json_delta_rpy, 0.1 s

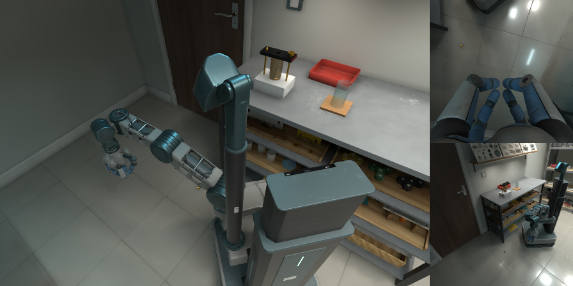R 307 575 705, 0 0 -100, -19 98 0, 16, tips 0 -18 157, 17 0 157, 0 17 157, -18 0 157. Base. Camera -417 257 1564, 68 -9 -73, -18 -98 -5

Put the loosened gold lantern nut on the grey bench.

{"arm": {"position": {"x": -0.1, "y": 0.2, "z": -9.4}}}
